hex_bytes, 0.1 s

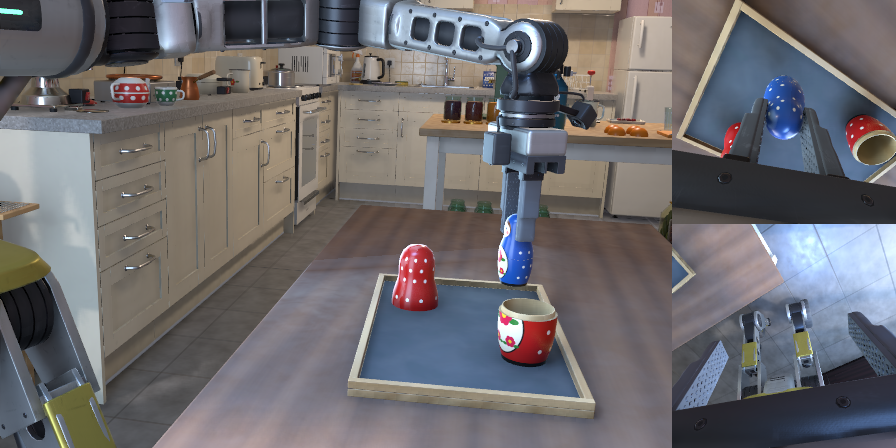R -134 -44 428, 0 100 0, -49 0 -87, 110. L 223 190 816, 0 100 0, 20 0 -98, 30. Base. Camera 1104, 1 23 97, 100 -3 0

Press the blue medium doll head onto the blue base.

8008008008008008000007978EE785802805784FF0800800800
